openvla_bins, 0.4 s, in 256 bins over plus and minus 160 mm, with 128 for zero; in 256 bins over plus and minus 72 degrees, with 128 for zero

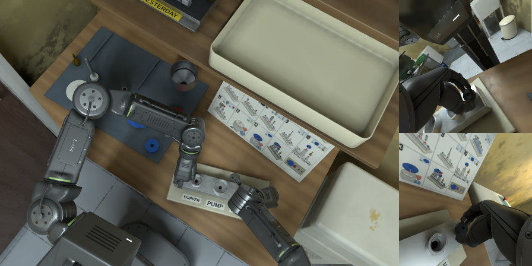R 201 206 1169, -5 33 94, 96 -26 14, 25, tips 12 20 105, 20 58 105, 5 58 105, -9 36 47, -18 35 43. L -60 138 1180, -5 33 94, 23 -92 33, 25, tips 12 -20 105, 21 -57 105, 5 -57 105, -9 -36 47, -18 -35 43. Base. Camera 1251, 5 -33 -94

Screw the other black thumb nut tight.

128 129 128 131 102 57 98 128 125 128 128 128 129 128 129 128 128 127 131 128 127 130 128 129 128 132 103 57 100 129 129 128 127 125 128 128 126 128 128 130 133 128 129 133 128 128 128
